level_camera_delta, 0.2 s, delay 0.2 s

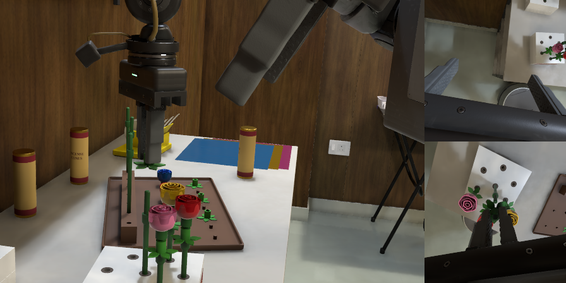R -75 198 722, 0 100 0, -54 0 84, 13. L 35 42 385, -48 87 13, 27 0 96, 110. Base. Camera 451, 1 24 97, 100 -6 0

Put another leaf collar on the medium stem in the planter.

R500532500500500500497 L500500500 B500500500
